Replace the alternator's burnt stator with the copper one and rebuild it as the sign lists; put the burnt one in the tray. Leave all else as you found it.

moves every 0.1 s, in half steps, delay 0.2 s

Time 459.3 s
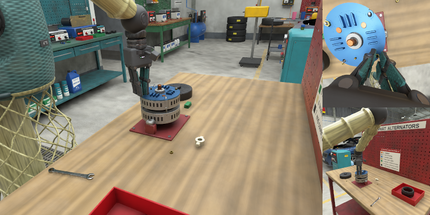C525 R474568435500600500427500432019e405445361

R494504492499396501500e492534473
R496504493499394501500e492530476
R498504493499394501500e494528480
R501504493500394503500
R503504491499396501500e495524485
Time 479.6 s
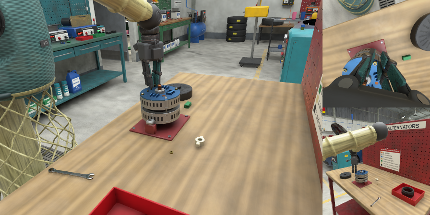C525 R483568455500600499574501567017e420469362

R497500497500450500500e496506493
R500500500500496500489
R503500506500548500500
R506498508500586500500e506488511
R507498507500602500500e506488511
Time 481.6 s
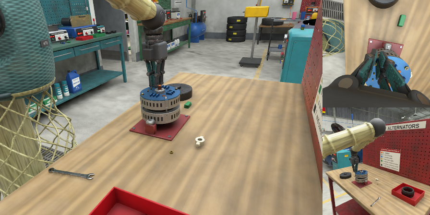C525 R486568456500600500593500463016e422463367

R489502500500394500500e496518487
R490500499501396501500e494520486
R490500496500396503500e496518487
R490500493500396500500e493518485
R491500494500398500500e493516485
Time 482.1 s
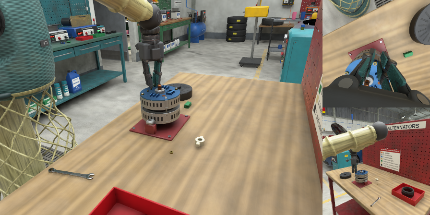C525 R484568456499600500587501550017e421467364

R494500494500426500500e494512489
R499500499500468500489
R503500503500518500500
R504500507500566500500e506490511
R507500507500594500500e507488513
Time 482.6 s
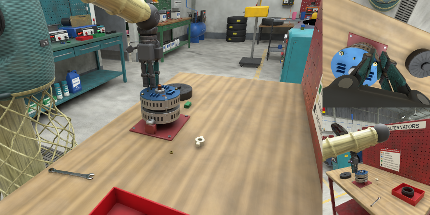C525 R482568455500600500547500588011e420470361

R509500506500604500500e507488513
R510500504500606500500e506484514
R511500503499606499500e506482514
R511500500499606499500e506482514
R511500497500608500500e503478514
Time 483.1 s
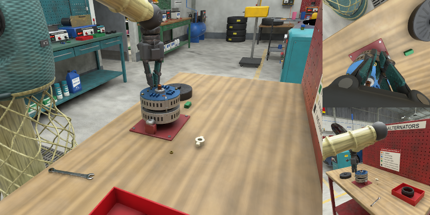C525 R485568457500600500599500516010e422467365

R510500496500610500500e502480513
R510500493500606500500e500480511
R507500490500600500500e499480510
R504500493499568501500e499484507
R500500497499528501500e500496503
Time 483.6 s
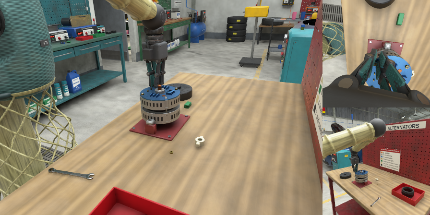C525 R488568456500600501574501433010e422462367

hold
hold
R494500503500458500510
R490500504500416500507e500516492
R489500506499396501500e501522487
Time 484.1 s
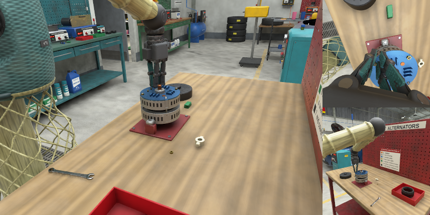C525 R488568456500600501567501426011e422461368

R489500506499392501500e501520490
R487500504500392500500e497522486
R487500502500394500500e496518487
R487500499500396500500e496518487
R490502496499396501500e494518486
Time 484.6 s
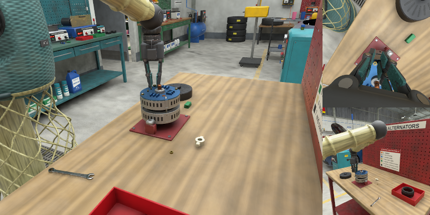C525 R485568456500600500599500515017e421466365

R491502494500396503500e493518485
R491500494501398501500e491516483
R493500493500412500500e493512487
R496500496500450500500
R500500500500496500489
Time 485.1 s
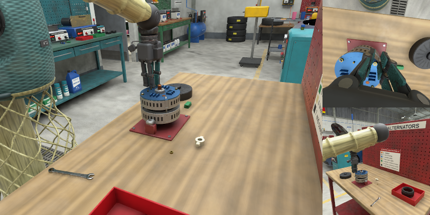C525 R482568455500600499547500588017e420470361

R504500507500548500500e506494508
R507500510500584500500e510488515
R507500507500602500500e507486513
R509500506500606500500e507484515
R510500504500604500500e506484514
